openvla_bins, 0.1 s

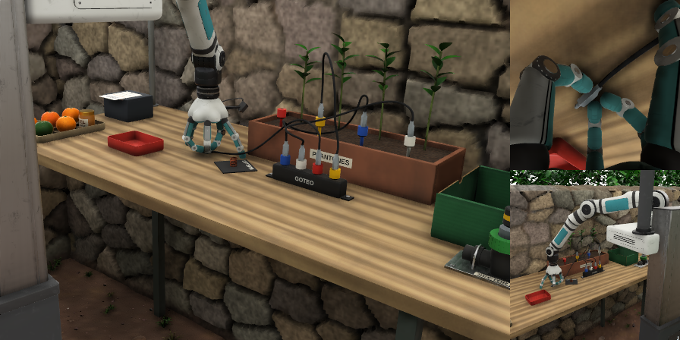R -127 -51 1570, -3 94 33, -55 26 -79, 18, tips 0 -18 134, 92 -30 144, 8 12 132, -11 15 133, -92 -30 143. Base. Camera 476, 4 -94 -33

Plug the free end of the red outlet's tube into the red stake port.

128 129 129 128 128 128 49 128 128 128 130 127 127 128 128 128 129 127 128 128 128 128 128 128 128
